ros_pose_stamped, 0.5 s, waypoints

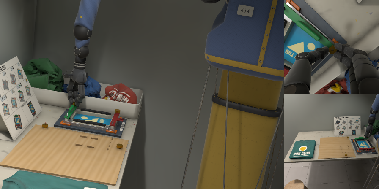R 92 -814 74, 0 0 -100, -56 -83 0, 15, tips 0 -20 177, 15 18 178, -15 17 177. Camera 2032 233 803, -90 -33 -28, -38 91 15
pose: {position: {x: 0.0921, y: -0.8141, z: 0.0737}, orientation: {x: -0.956, y: 0.295, z: 0.003, w: 0.002}}
gripper: {position: 0.0147}
thumb: {thumb_x: 0.0000, thumb_y: -0.0195, thumb_z: 0.1766}
index: {index_x: 0.0152, index_y: 0.0182, index_z: 0.1781}
middle: {middle_x: -0.0152, middle_y: 0.0171, middle_z: 0.1773}

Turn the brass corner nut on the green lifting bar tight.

pose: {position: {x: 0.0937, y: -0.8165, z: 0.0742}, orientation: {x: -0.698, y: 0.716, z: 0.001, w: 0.001}}
gripper: {position: 0.0003}
thumb: {thumb_x: 0.0000, thumb_y: -0.0089, thumb_z: 0.1725}
index: {index_x: 0.0152, index_y: 0.0093, index_z: 0.1749}
middle: {middle_x: -0.0152, middle_y: 0.0114, middle_z: 0.1752}
